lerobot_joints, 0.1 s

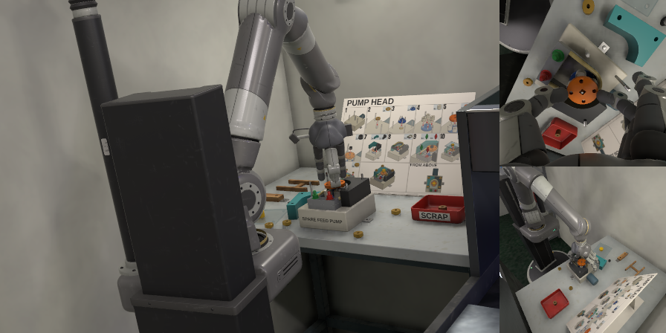R joints 26 23 28 107 -30 63 -33, 570 -18 106, 0 0 -100, 91 42 0, 47, tips 0 -37 159, 30 96 176, 0 34 161, -30 94 177. Torso joints 655. Camera -987 -661 597, 84 48 -24, 46 -87 -16
{"j1.pos": 25.5, "j2.pos": 23.0, "j3.pos": 28.5, "j4.pos": 106.5, "j5.pos": -30.5, "j6.pos": 63.0, "j7.pos": -32.9, "grip.pos": 31, "thumb_x.pos": 0.0, "thumb_y.pos": -36.6, "thumb_z.pos": 159.0, "index_x.pos": 30.3, "index_y.pos": 95.7, "index_z.pos": 176.3, "middle_x.pos": 0.0, "middle_y.pos": 33.6, "middle_z.pos": 160.6, "ring_x.pos": -30.3, "ring_y.pos": 94.4, "ring_z.pos": 176.5, "t1.pos": 655.3}

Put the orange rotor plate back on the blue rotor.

{"j1.pos": 25.3, "j2.pos": 23.5, "j3.pos": 28.3, "j4.pos": 106.9, "j5.pos": -30.5, "j6.pos": 62.1, "j7.pos": -32.3, "grip.pos": 20, "thumb_x.pos": 0.0, "thumb_y.pos": -30.9, "thumb_z.pos": 156.5, "index_x.pos": 30.3, "index_y.pos": 95.6, "index_z.pos": 176.4, "middle_x.pos": 0.0, "middle_y.pos": 25.3, "middle_z.pos": 157.7, "ring_x.pos": -30.3, "ring_y.pos": 94.3, "ring_z.pos": 176.6, "t1.pos": 655.3}
